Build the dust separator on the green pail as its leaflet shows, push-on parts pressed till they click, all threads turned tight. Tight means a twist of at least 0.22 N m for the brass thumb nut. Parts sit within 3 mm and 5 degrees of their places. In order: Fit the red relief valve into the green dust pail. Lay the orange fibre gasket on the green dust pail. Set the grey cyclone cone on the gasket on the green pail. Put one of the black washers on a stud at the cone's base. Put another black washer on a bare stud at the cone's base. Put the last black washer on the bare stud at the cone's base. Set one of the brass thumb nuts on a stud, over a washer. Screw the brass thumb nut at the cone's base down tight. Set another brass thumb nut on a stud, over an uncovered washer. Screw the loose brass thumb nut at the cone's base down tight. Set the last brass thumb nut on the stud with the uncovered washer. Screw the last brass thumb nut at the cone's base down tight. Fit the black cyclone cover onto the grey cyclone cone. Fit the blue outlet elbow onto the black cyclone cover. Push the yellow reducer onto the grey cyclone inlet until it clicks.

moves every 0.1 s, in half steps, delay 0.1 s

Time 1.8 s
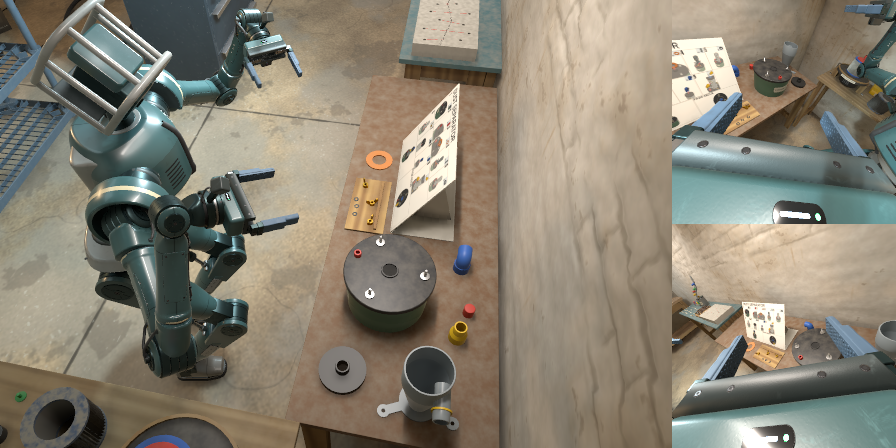C552 R475677407586525545544511411110e417730349 L463702533543533416412495453110e404749588

hold
R493500503
R484498509498498503500
R470498519493498507500
R458500527489496512500
R457500531487492515500
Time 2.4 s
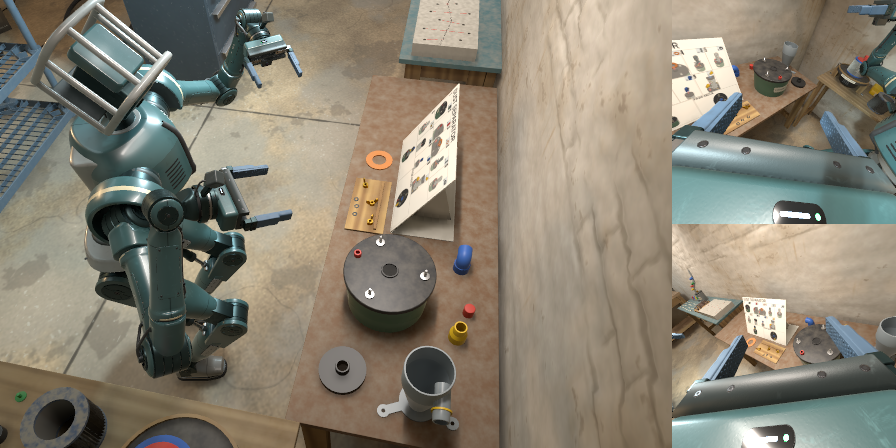C552 R471677410584530545545509411110e416726348 L463702533543533416412495453110e404749588

R465502530486492517500
R469504527486494517500
R474506528485494519500e357360482
R480506533486492520500e375358509
R488508543484490520500
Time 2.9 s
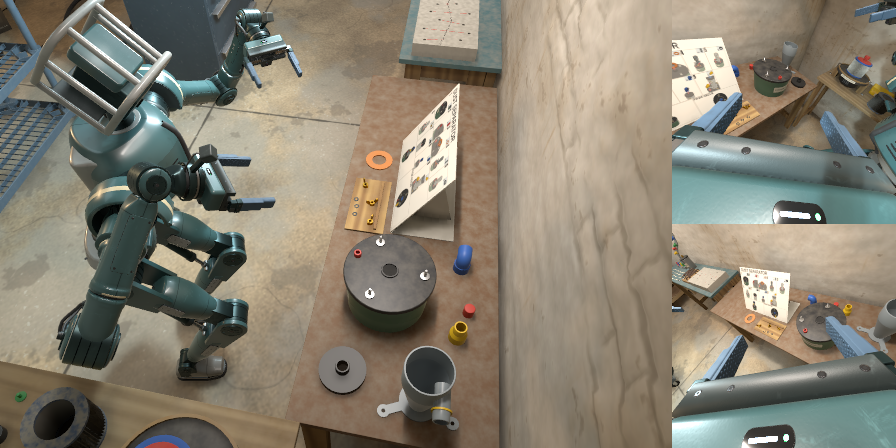C552 R462678417575549544548505413110e392699340 L462702533543533416412495453110e404749588

R496510548484490520500
R504514551481490524500
R509516550481490524500
R516518547481490524500
R520518545481490524500
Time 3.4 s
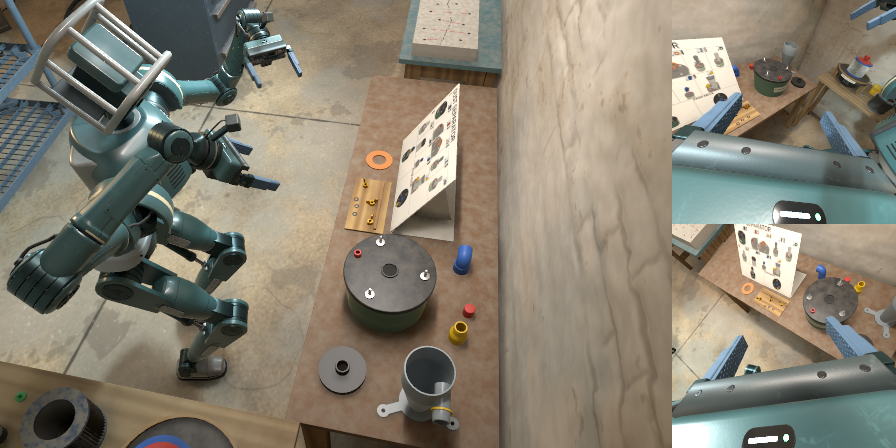C552 R462682430558571540555502416110e384667352 L462702533543533416412495453110e404749588

R521520543480490523500
R522522546481490521500e560448558
R525524549484492520500e574466551
R527526552489494517500e581480545
R524526553492496512500e573492538
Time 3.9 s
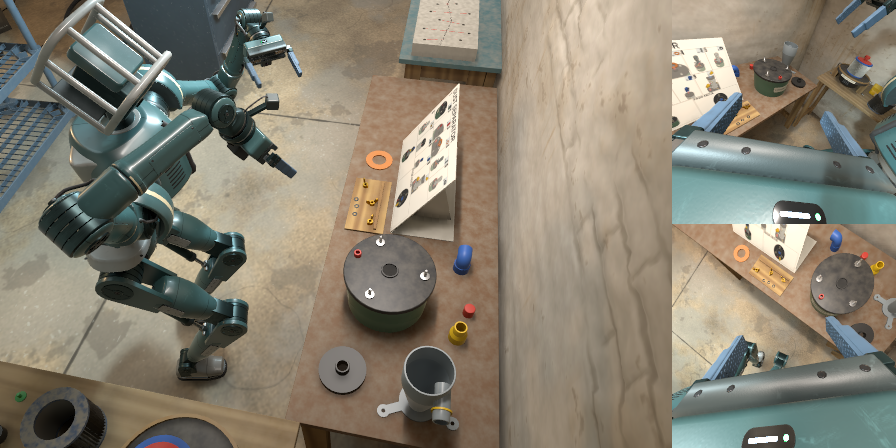C552 R469687443539587530562500421110e398651368 L463702533543533416412495453110e404749588

R518520541e555500526
R511512527e534504514
R507504512500500500500e517504504
hold
R500500500
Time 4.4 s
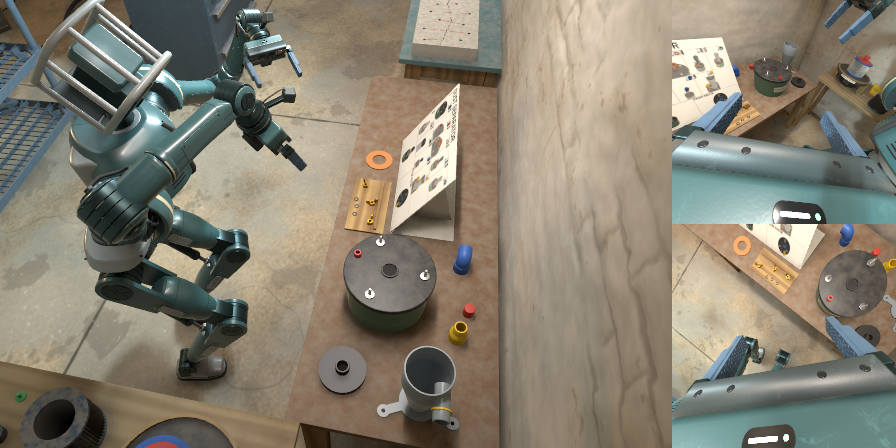C552 R473691451535589528563500422110e411650374 L462702533543533416412495453110e404749588

hold
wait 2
B505497493
B514492477
B524486459
B532480446
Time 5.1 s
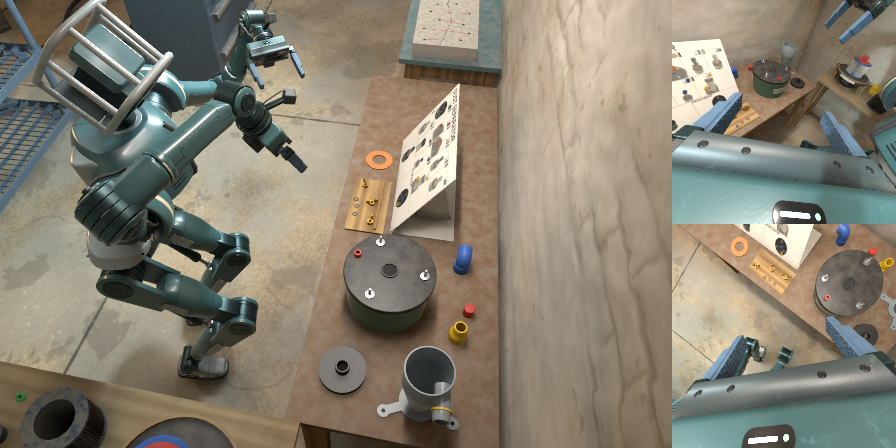C552 R474691448536589527560500420110e411650372 L466702529540533414410495456110e410749586

B537477439
B537477438
B533479444
B526484456
B516490473
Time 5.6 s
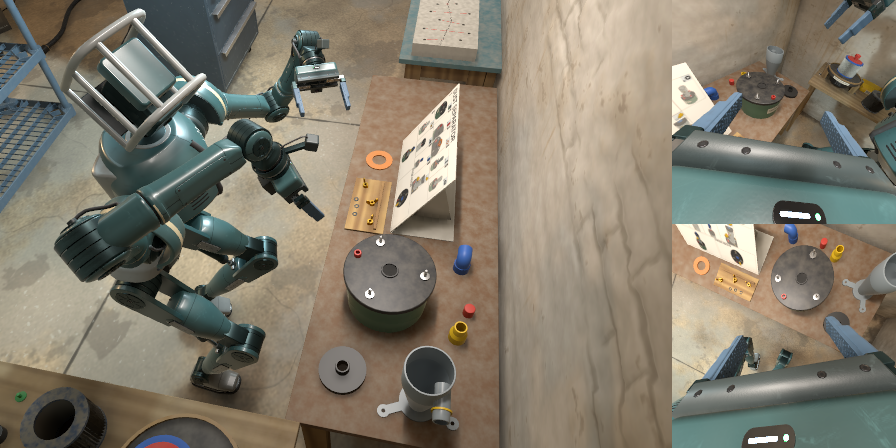C552 R486691414541589519542500409110e408650354 L496703496521533408403495476110e452749564

B507496488
B509499487
B519497472
B531493454
B540490442
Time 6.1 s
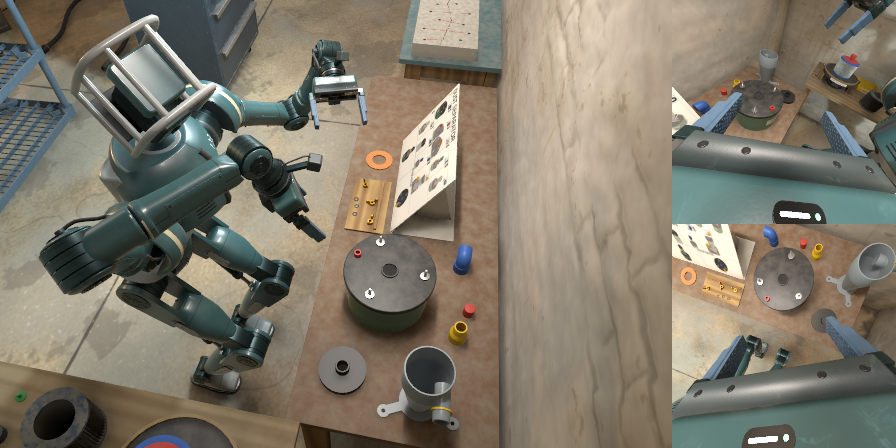C552 R488691403543589515534500406110e406650349 L506702483513533406401495485110e469749553

B544489436
B542489437
B537491445
B528493459
B516496476
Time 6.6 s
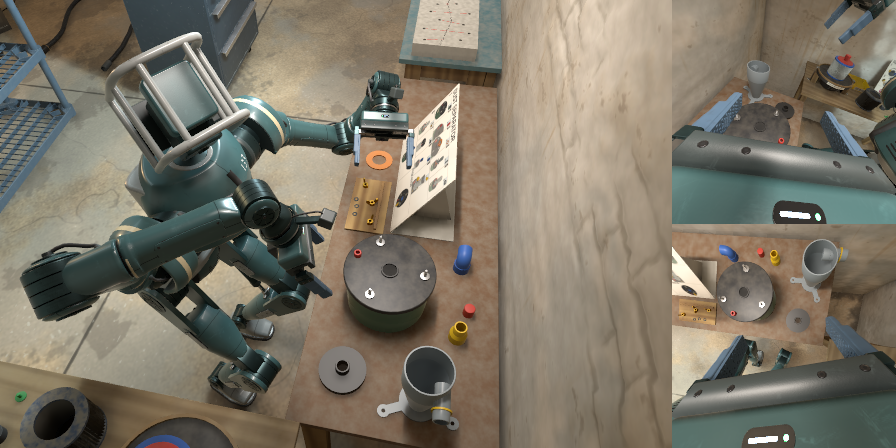C552 R494691372544589506512500401110e401650339 L529703446492533406400495507110e508749524

hold
hold
hold
hold
hold
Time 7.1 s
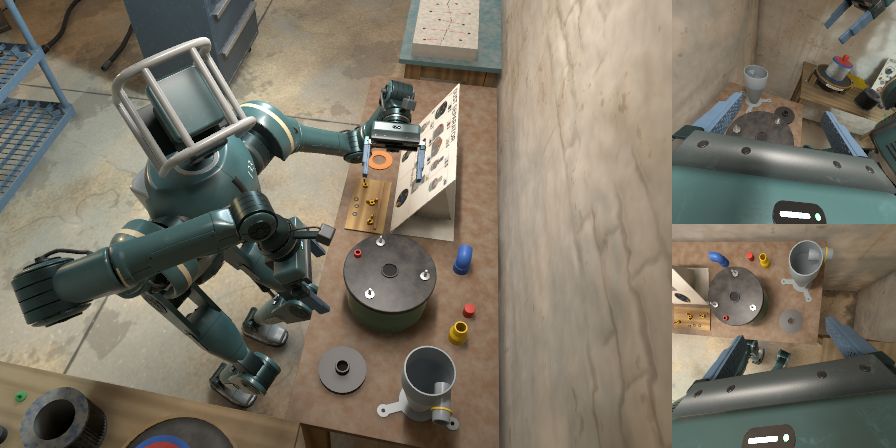C552 R494691366545589504508500400110e400650337 L532702439488533406401495511110e514749518

hold
L508508498
L519520494503500499500
L535540485506498499500
L548554479510496500492
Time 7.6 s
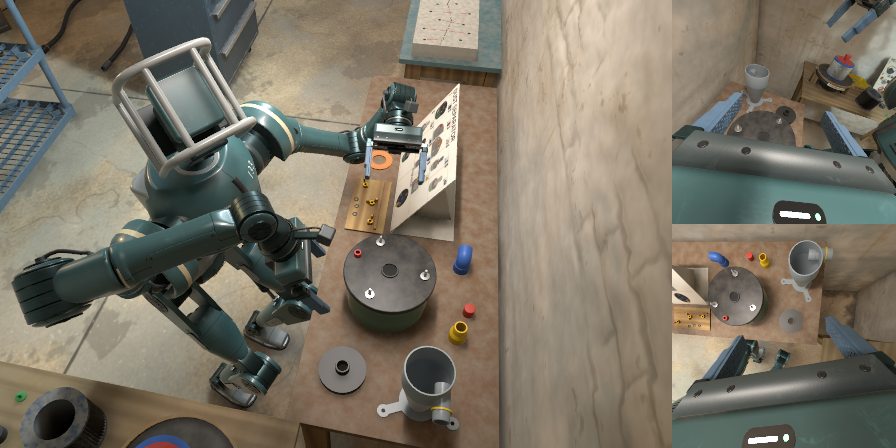C552 R494691366545589504508500400110e400650337 L534704438488534407401495511110e514750517

L559566475514492500500
L565572472517490500484
L566576470520490499500
L565576472523490499488
L564578471523490499500e512498472
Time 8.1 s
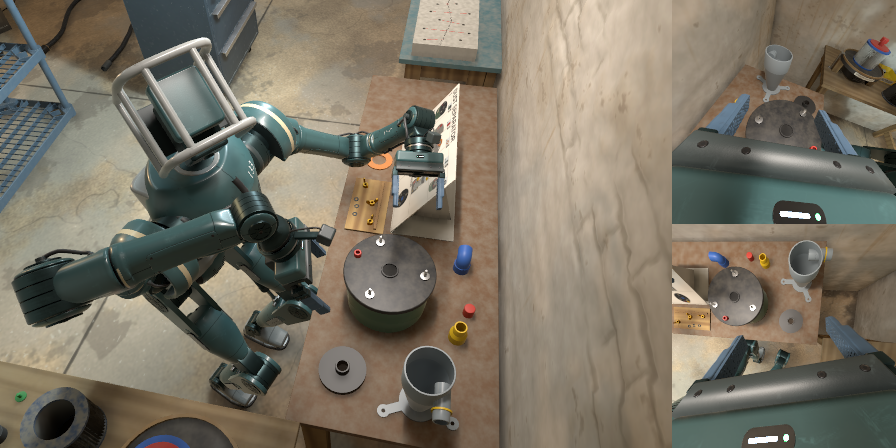C552 R494691366545589504508500400110e400650337 L549723431494546412400494504091e515751515

L564578471523490499488
L562578470521490497500
L562578470520490499489
L561580471520490499500
L558580472523490499495
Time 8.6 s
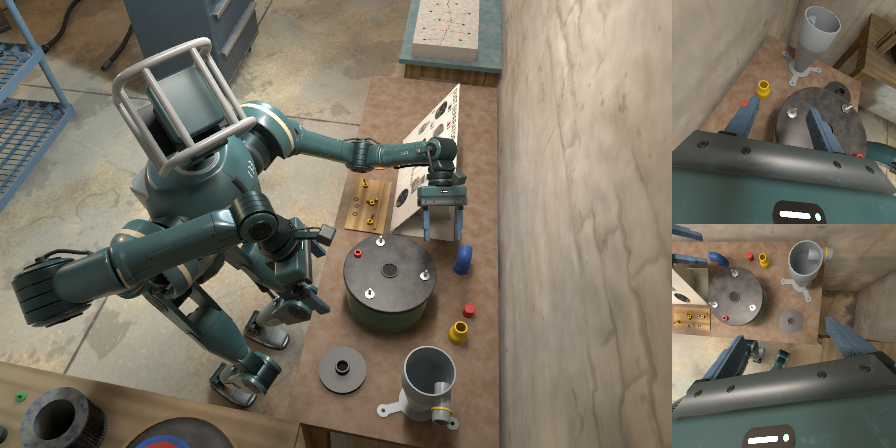C552 R494691366545589504508500400110e400650337 L566744423501563423400495495062e518750507

L555582472523488499500
L554582474521488497500
L552584473518490498500
L547584474517492500500
L539582475513494499500e501502450
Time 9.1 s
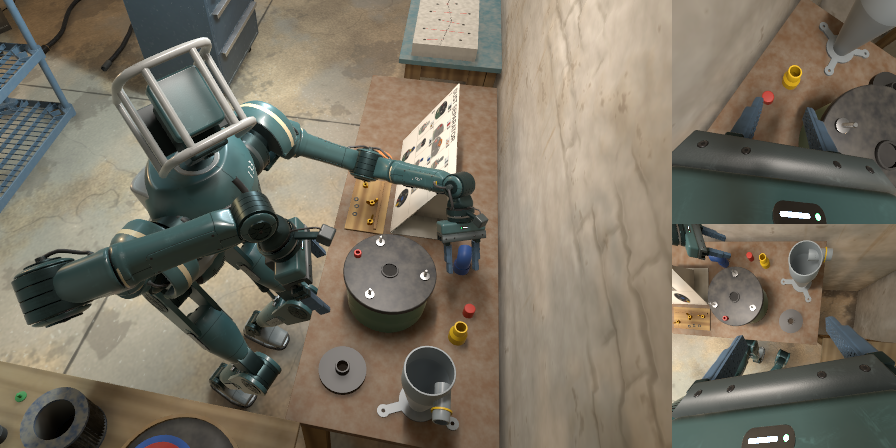C552 R494691366545589504508500400110e400650337 L580767416508578437401498486057e521748496

L532572478508494498500
L522554486
L513534492
L505516496
hold
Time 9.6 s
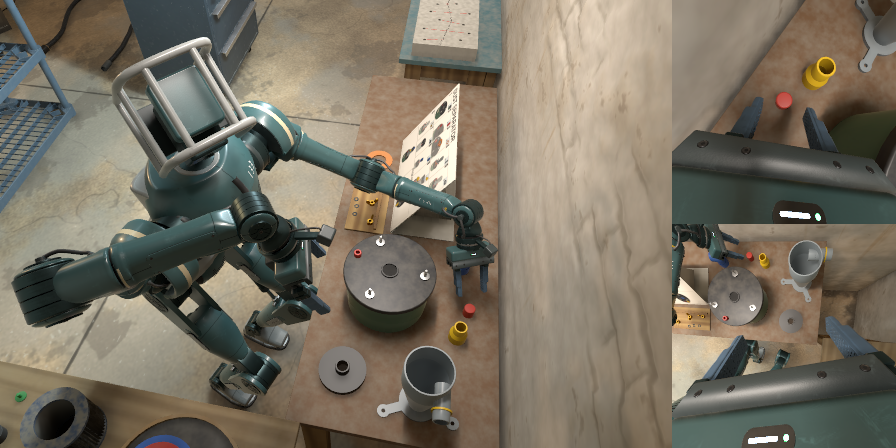C552 R494691366545589504508500400110e400650337 L587784411510582443402500482057e522748486

L501500498
hold
hold
L498504499
L497512498
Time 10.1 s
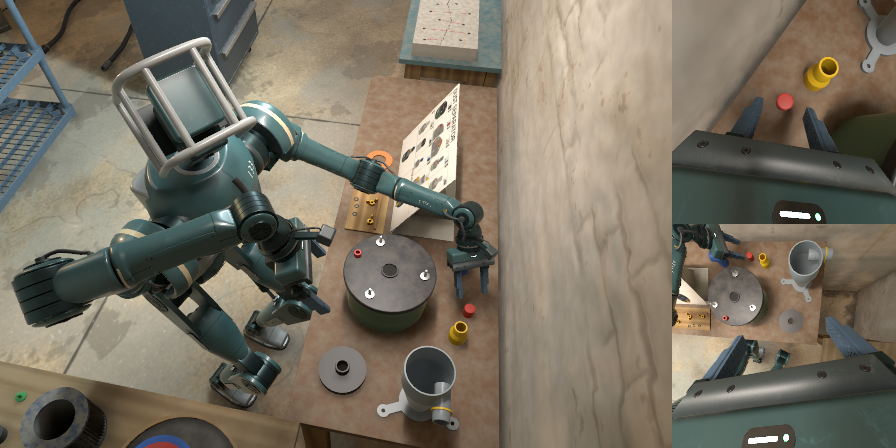C552 R494691366545589504508500400110e400650337 L588785411510582443402500482057e521748485

L496526495
L497536491
L500542483
L502542479
L502536479
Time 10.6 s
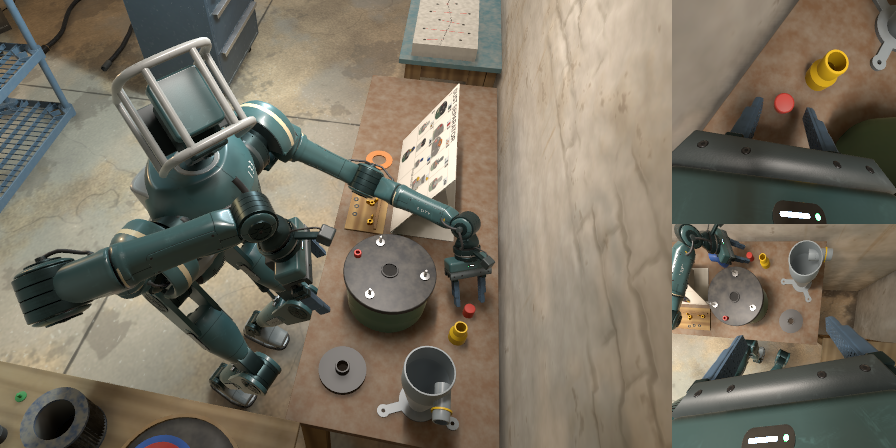C552 R494691366545589504508500400110e400650337 L587794408510582443402500482057e520749483

L502528487
L502518494
L501512498
hold
hold
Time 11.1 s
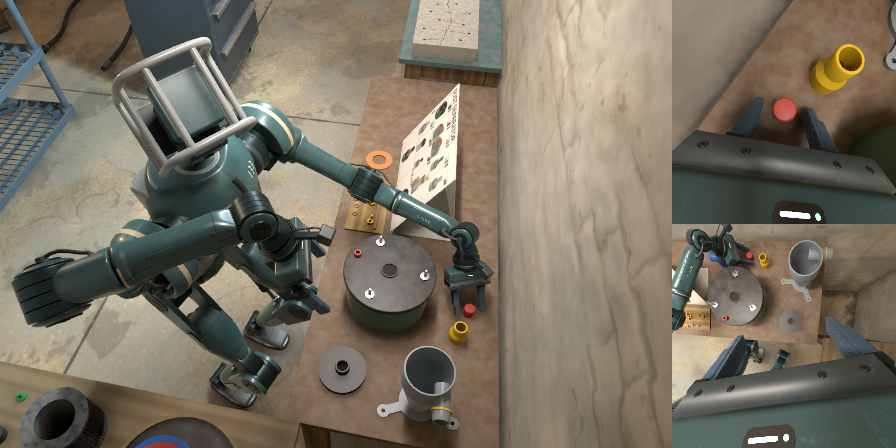C552 R494691366545589504508500400110e400650337 L587799405510582443402500482057e520749479

L500500500500500500460
L500500500500500500460
L500500500500500500460
L500500500500500500460
L500500500500500500467
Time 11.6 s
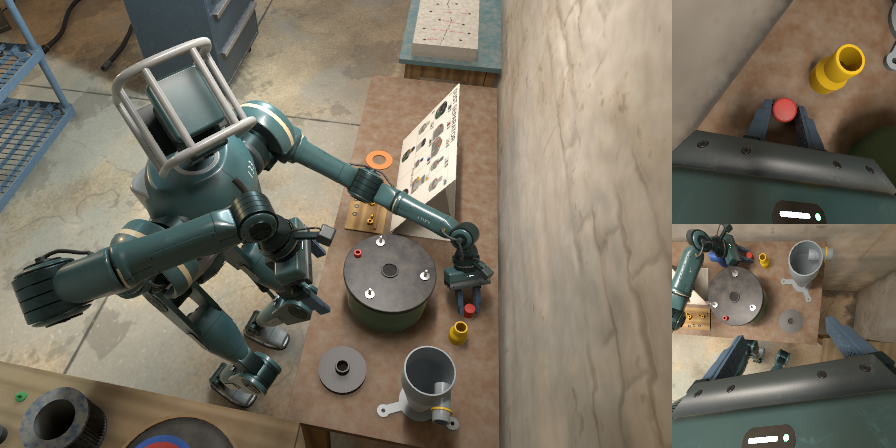C552 R494691366545589504508500400110e400650337 L587799405510582443402500482030e520749478

hold
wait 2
L500494500
L499484502
L497466505
L491448506
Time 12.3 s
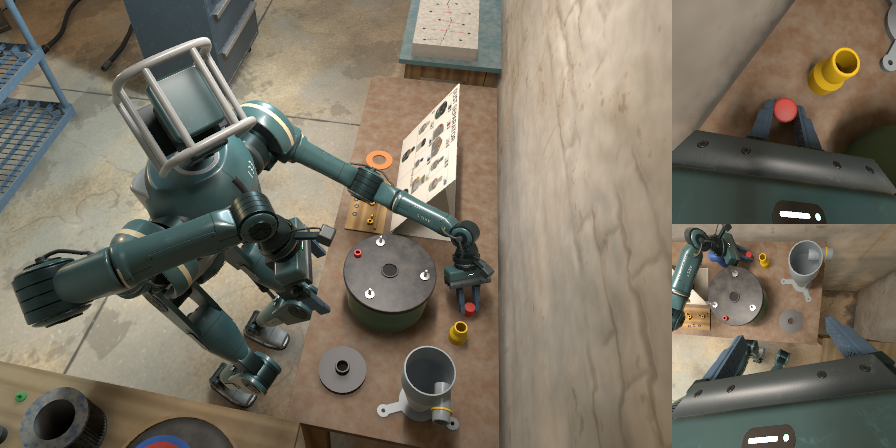C552 R494691366545589504508500400110e400650337 L587797406510582443402500482029e520749479

L487430508
L482420509e505496525
L477414513
L473412515
L470412516
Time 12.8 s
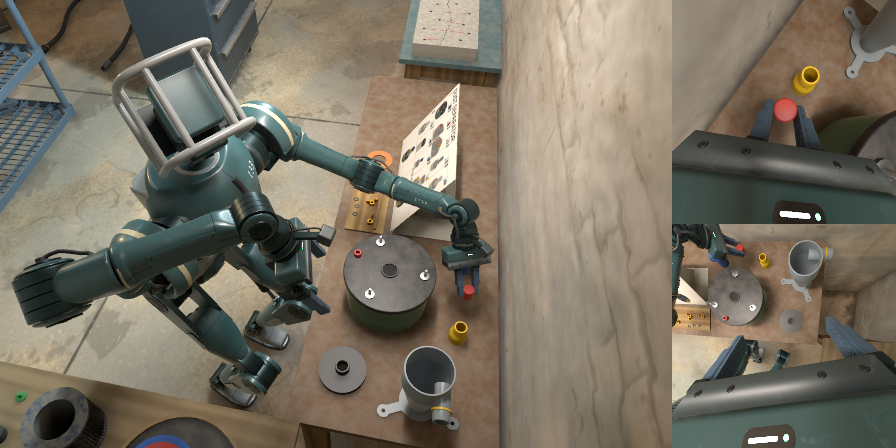C552 R494691366545589504508500400110e400650337 L583776408511582443402500482029e521748486

L468416515
L469422513
L472434510
L478452507e503492502
L488470504
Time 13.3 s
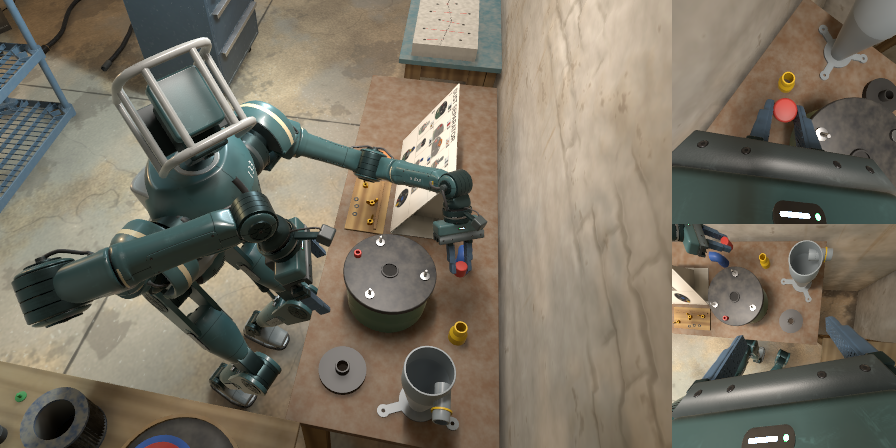C552 R494691366545589504508500400110e400650337 L575756412510582443402500482028e524744492

L494488501
hold
hold
L500500500
R500492500e500494500 L500492500e500492500
R500478500e500480500 L500478500e500478500
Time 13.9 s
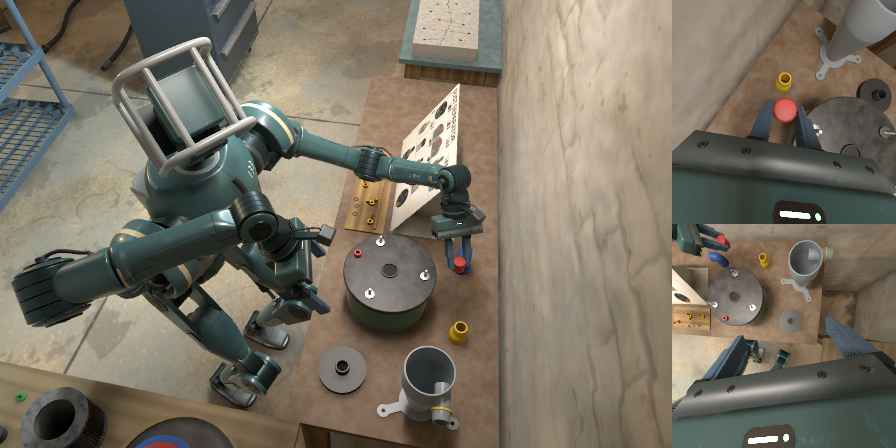C552 R494691366545589504508500400110e400650337 L574753412510582443402500482028e524743492

R500462500e500464500 L500464500e500462500
R500452500e499456502 L500452500e501454498
R500448500e501454503 L500446500e504452498
R500452500e499456502 L500452500e501454498
R500456500e500456500 L500458500e500456500
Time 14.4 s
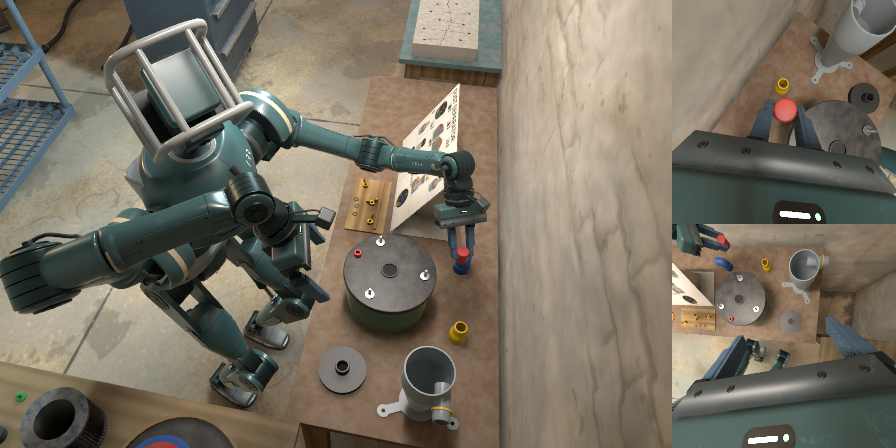C552 R494679366545589504508500400110e400641337 L574741412510582443402500482028e524733492

R500458500e500456500 L500458500e500456500
R500458500e500458500 L500458500e500458500
R500458500e500458500 L500458500e500458500
R500458500e500458500 L500458500e500458500
R500464500e501460498 L500464500e499460502
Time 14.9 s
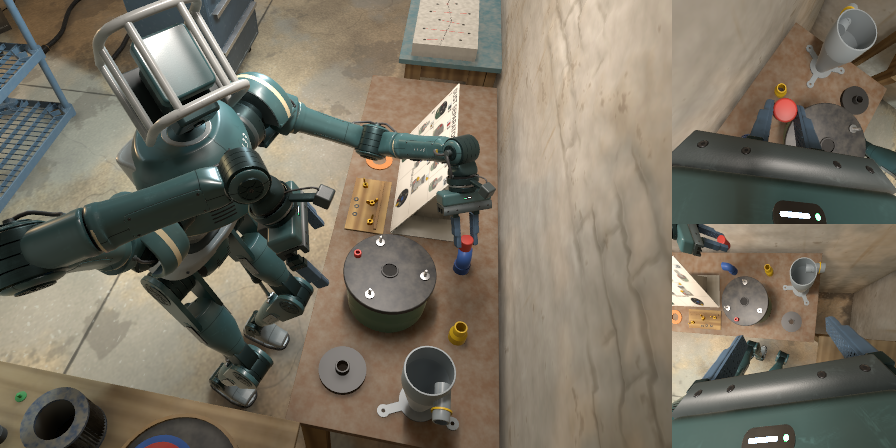C552 R494668366545589504508500400110e400629337 L574730412510582443402500482028e524722492

R500476500e499466497 L500476500e496470502
hold
hold
hold
hold
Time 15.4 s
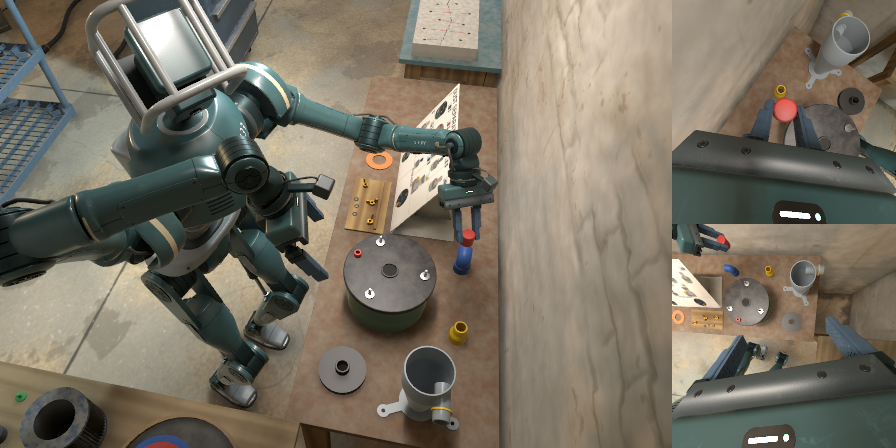C552 R494664366545589504508500400110e400622337 L574726412510582443402500482028e524716492

hold
B498501503
B491503514
B479507531
B468510547
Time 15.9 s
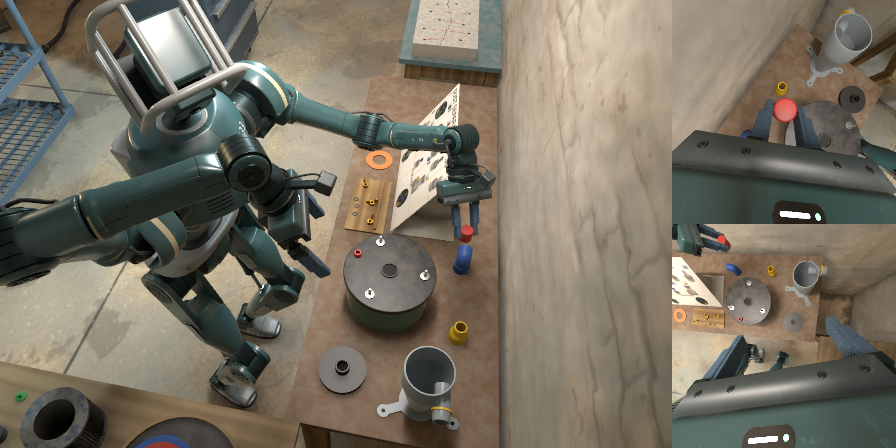C552 R495664369544589505511500401110e401622338 L573726418512582444402500479028e522716495

B461512557
R498498503 B460512558
B464511552
B473508540
B486504522
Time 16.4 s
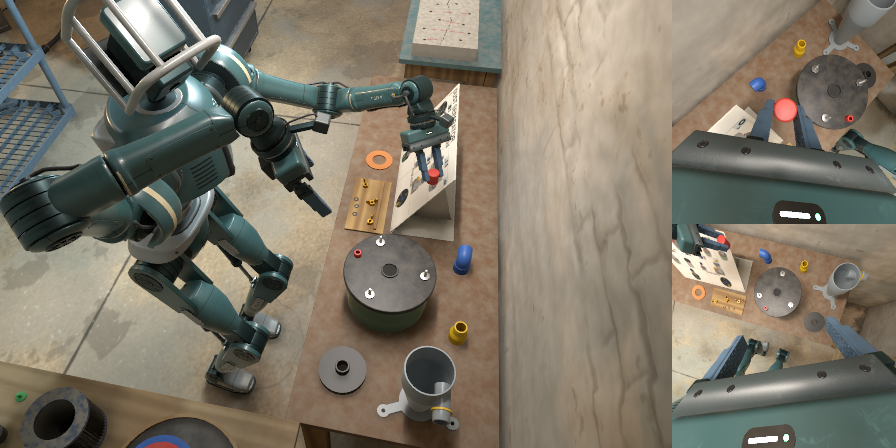C552 R492663400543589513530500405110e406622349 L559725463523581447408500460028e495716527

hold
hold
hold
hold
hold
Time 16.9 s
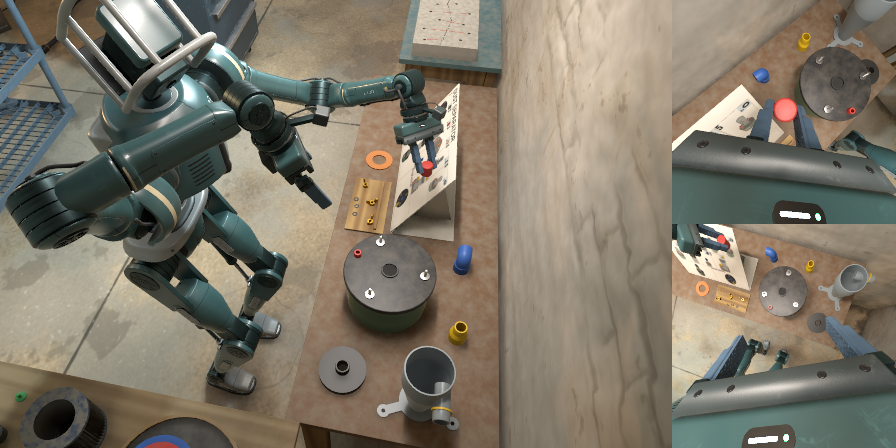C552 R491664403542589514532500405110e407622351 L557726467524582448409500458028e489716532

hold
L498500499
L490502493
L477506487
L459514475500502500500
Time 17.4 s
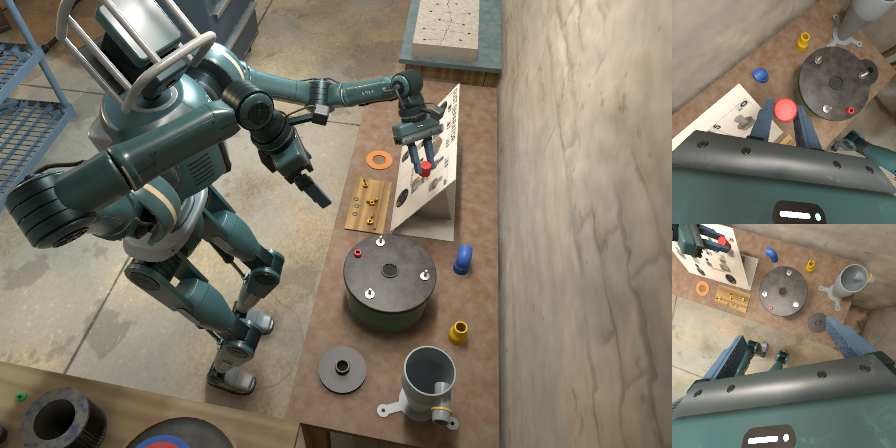C552 R491663403542589515532500405110e407622351 L556726466524582448409500458028e489716533

L443522466500504500500
L432530458500506500500
L428536456
L427542455499504502500
L428548456499504502500
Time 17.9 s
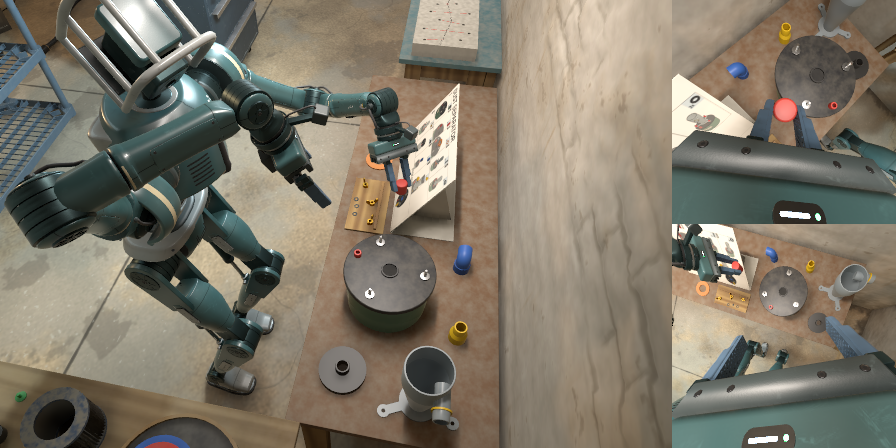C552 R491663403542589515532500405110e407622351 L539733456523582447408500461028e484724534

L432552458500506500500e470542491
L433554459
L435558460500504500500
L438560463500504500500
L444556464500504500500
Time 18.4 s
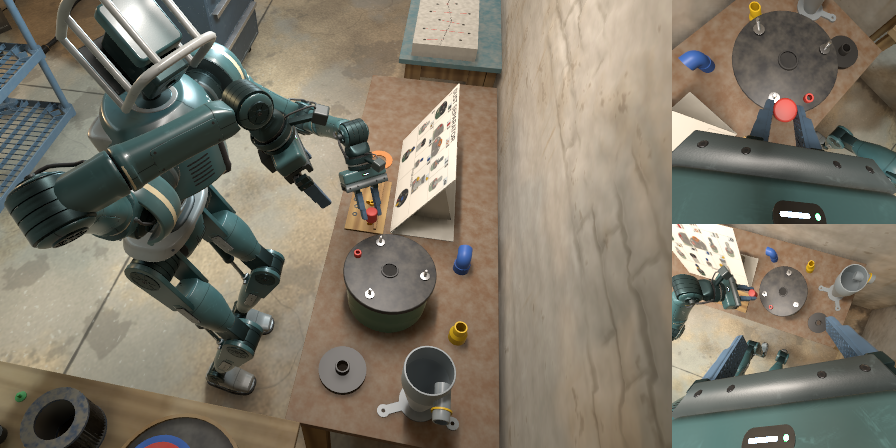C552 R491663403542589515532500405110e407622351 L520748446520582446406500465028e475735533

L451552469499504502500
L464540478
L477526487500502500500
L490512493
hold
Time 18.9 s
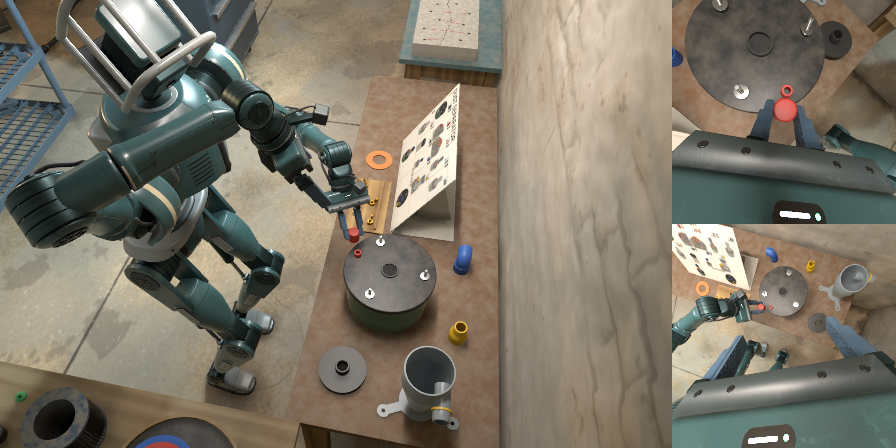C552 R491663403542589515532500405110e407622352 L510758439519582445406500467028e469741532

hold
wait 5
L503500495
L506500487
L508502474
L510504468
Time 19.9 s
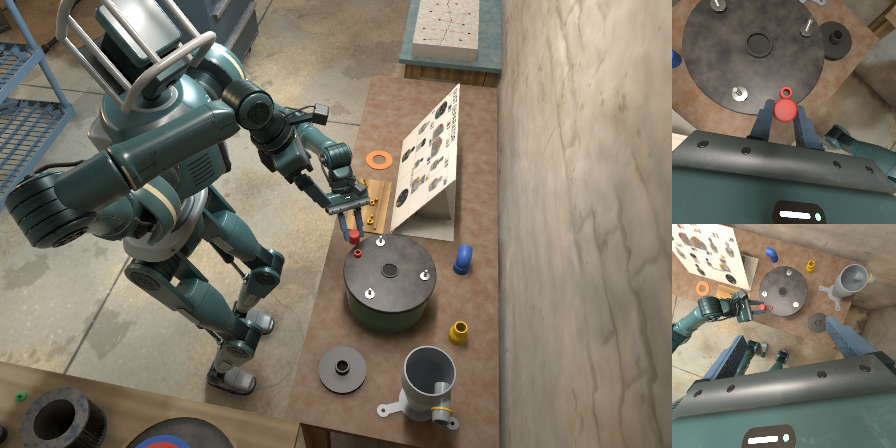C552 R491663403542589515532500405110e407622352 L511759438519582445406500467028e469741530

L511506469
L510508475
L505514486
L502518494
L501522498
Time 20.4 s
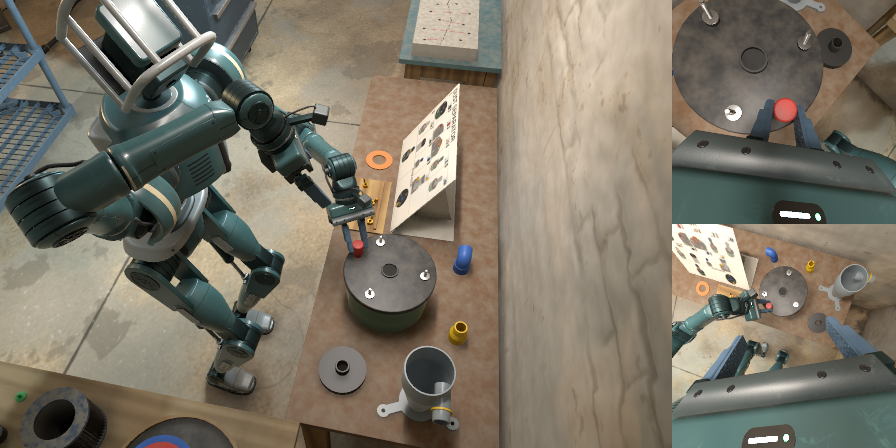C552 R491663403542589515532500405110e407622352 L513761431519582445406500467028e471741524

L500526500
L502534501
L502544501
L502548501
L502554501
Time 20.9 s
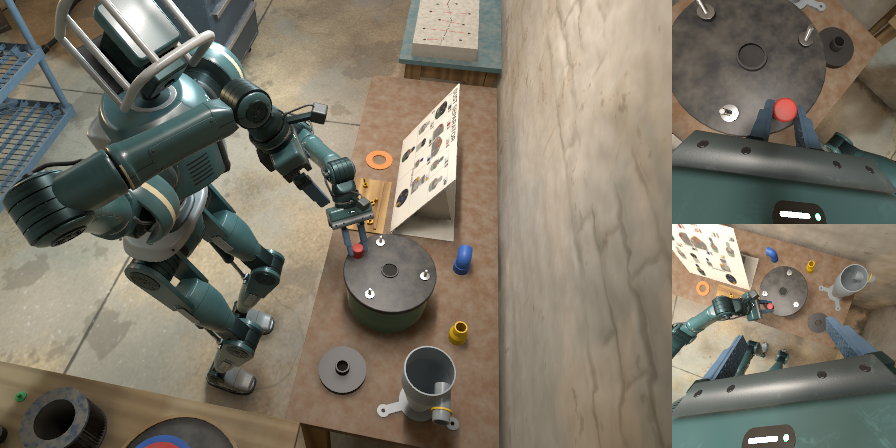C552 R491663403543589514532500405110e407622352 L513764431520580443405500468028e469742525

L502548501
L502550501
hold
hold
L502544501
L502538501e493508488
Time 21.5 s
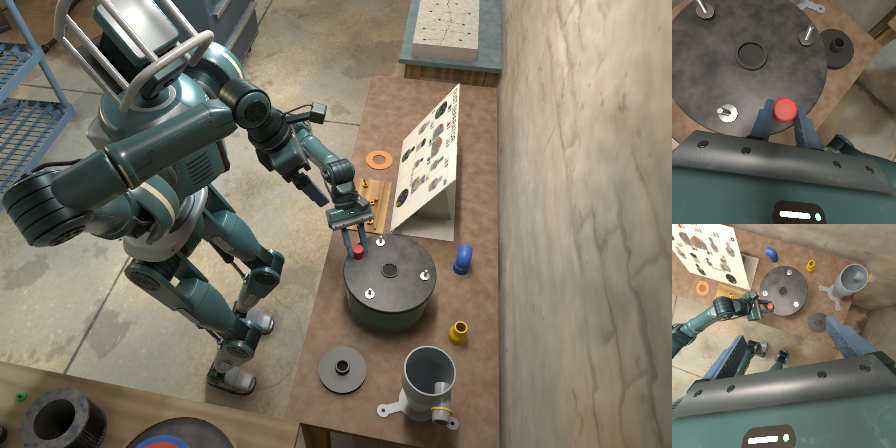C552 R490663403543589514532500405110e407622351 L513765431520579442405500467028e468743526

L502526501
L502514501
L502504501
L502496501
L502492501
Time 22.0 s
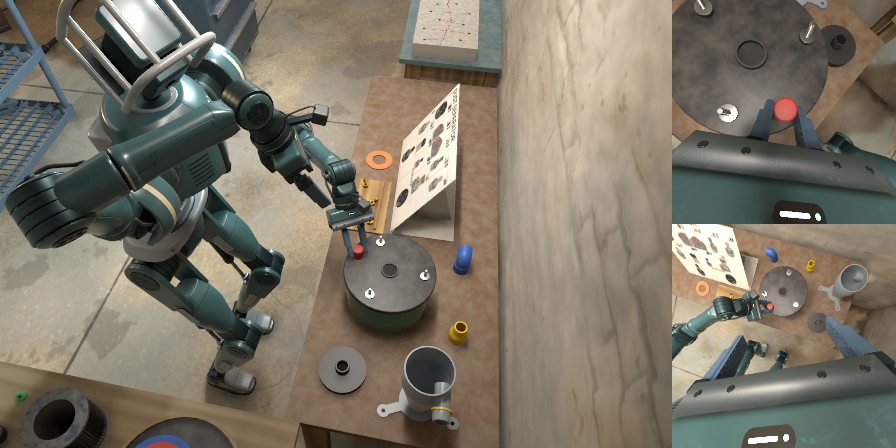C552 R491664403542589515532500405110e407623351 L513765431519581445405500467028e469743524

hold
L500490500
hold
hold
L500492500
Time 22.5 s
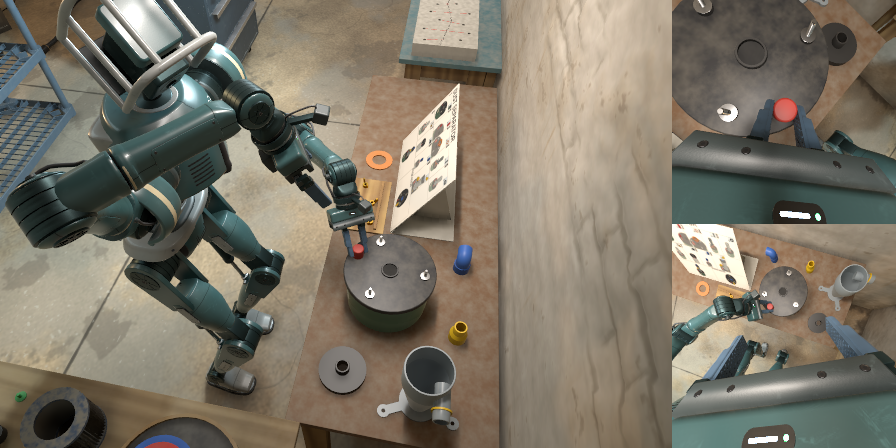C552 R492663403542589515532500405110e407622352 L513765431518582446405499467028e470742524

hold
L500498500
L500502500498500499518
hold
hold
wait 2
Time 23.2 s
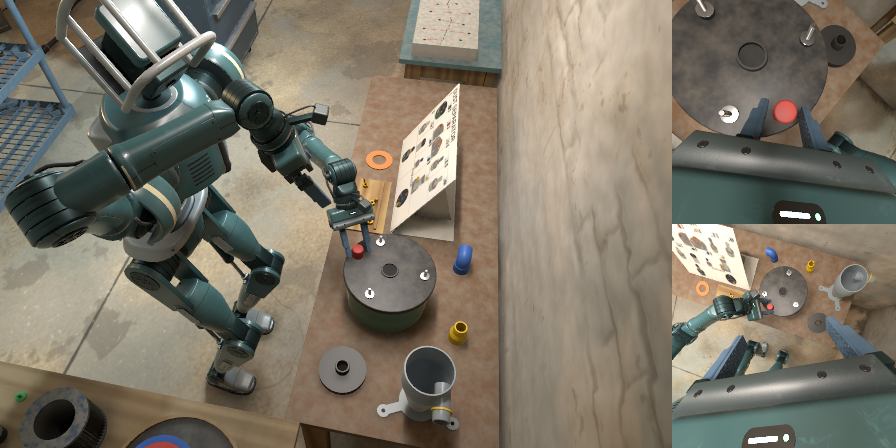C552 R491663403542589515532500405110e407622352 L513764430519581445405500467046e469742524

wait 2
L499502502
hold
L499496502
L498488503
L499476512
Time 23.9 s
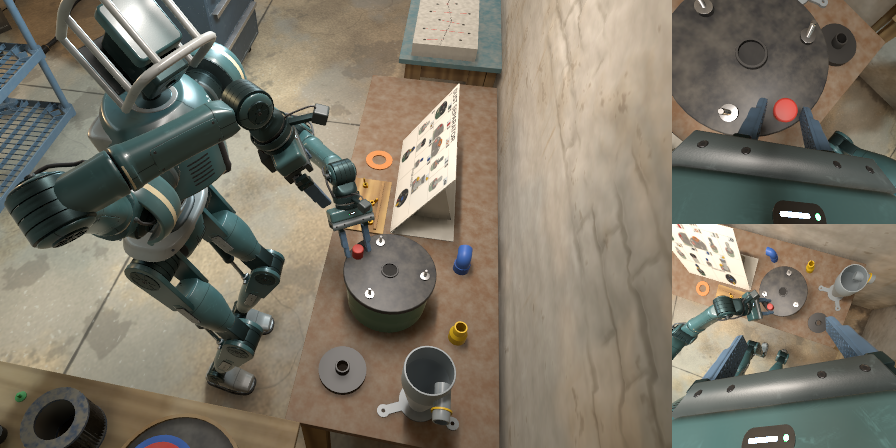C552 R491663403542589515532500405110e407622352 L513765431519582445405500467046e469742524

L500466522500498500500
L502466540502494501500
L507474558502490501500
L510484574502488501503
L512494586502486501500
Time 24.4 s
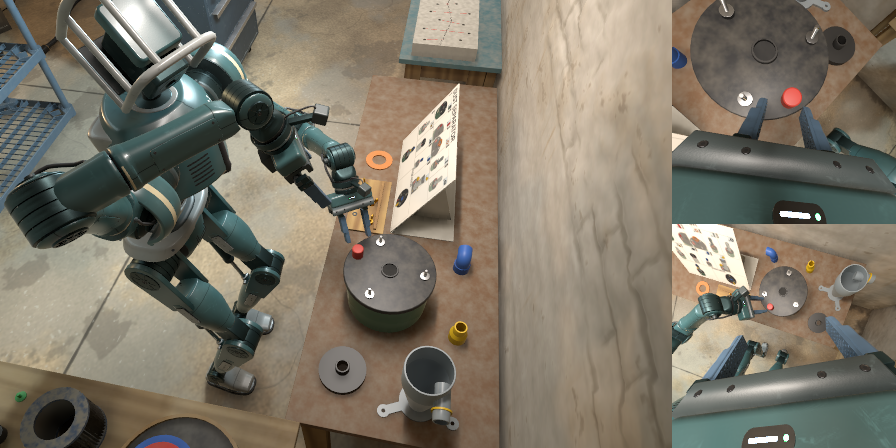C552 R491663403542589515532500405110e407622351 L514757439521582447407500463046e470740530

L514498589502486501506e470494565
L514502589500486500500
L514506589502484501508
L516508591502484501500
L516510591502486501509
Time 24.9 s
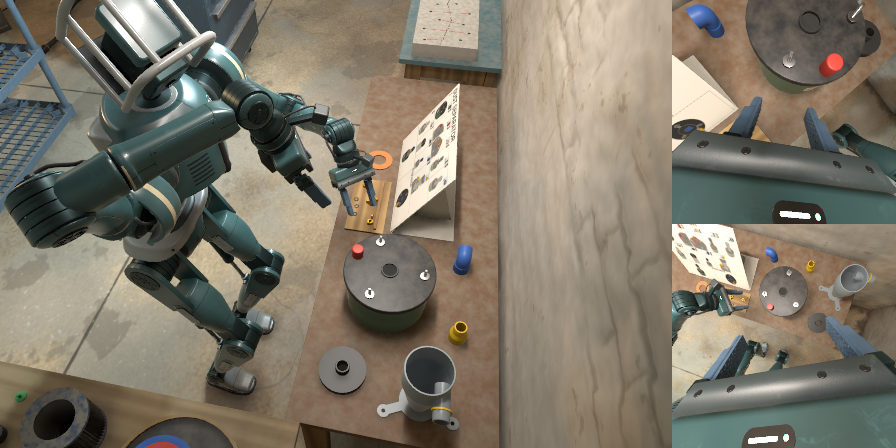C552 R491663403542589515532500405110e407622351 L517756463527583451413499451063e463738548

L514512589502486501500
L514516589502484501509
L515518588502484501500e458480551
L515520588502486501508e460478545
L513522587502486501500
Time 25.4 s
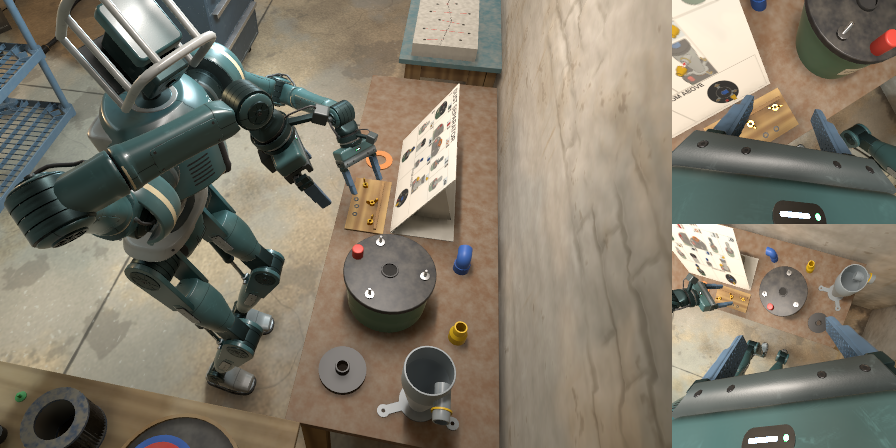C552 R491664403542589515532500405110e407622351 L521760488533583456421499439081e452732564

L513524587502484501509
L513528587500484500500
L513530587500484500508
L515532585502484501500
L515534585502486501500
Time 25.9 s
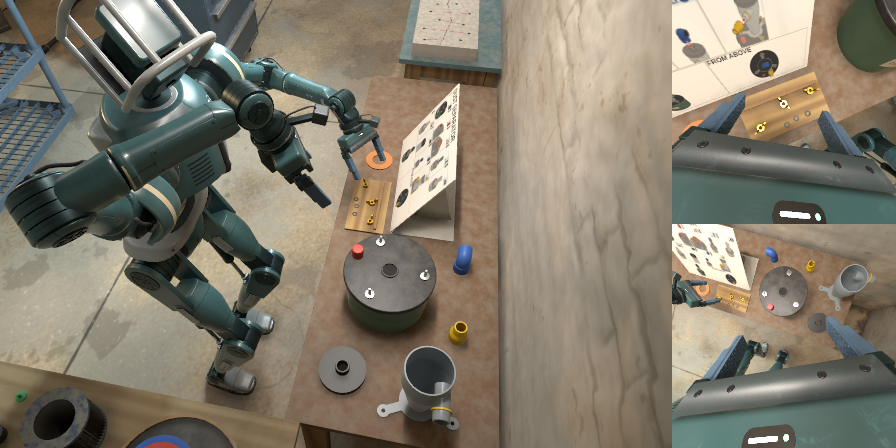C552 R491663403542589515532500405110e407622351 L525767512539584461430499428106e442724575

L513534584502486501500
L514536582502484501500e480494508
L514538582502484501500e483502503
L512542581502484501500
L512542581502484501500
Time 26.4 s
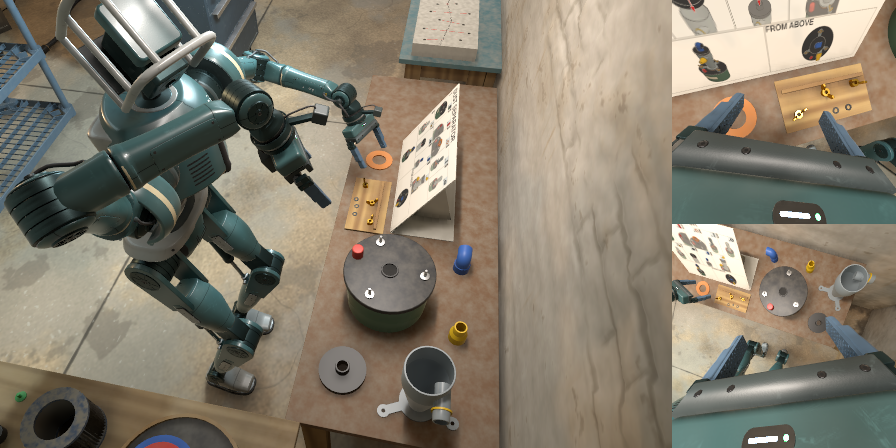C552 R491664403542589515532500405110e407622351 L529777534542585468441499419106e436721578

L513542577502486501500
L512540571502486501500
L509534557503488499500
L507524539501492498500
L504512522500496500500
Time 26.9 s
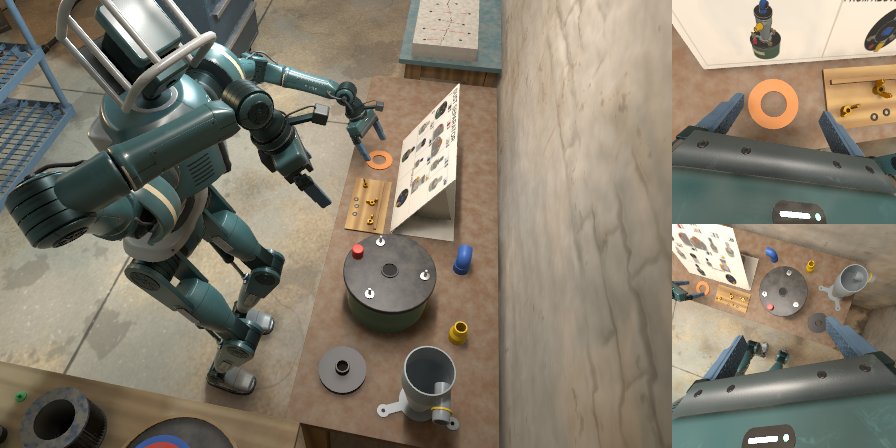C552 R491663403542589515532500405110e407622351 L532787554545586475452500412106e435722578

hold
hold
hold
L502508497
L506518495
